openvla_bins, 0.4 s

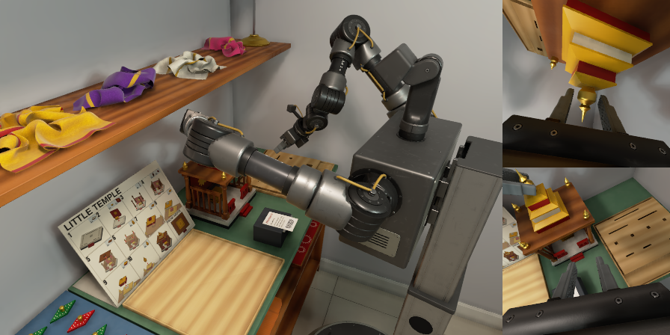R 110 -73 1252, -49 45 74, 64 -39 66, 34. L -133 -114 1302, 25 10 96, -95 -15 26, 43. Base. Camera 884, 0 -86 -51

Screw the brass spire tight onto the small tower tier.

128 128 128 128 128 128 79 128 128 128 128 77 97 101 128 128 128
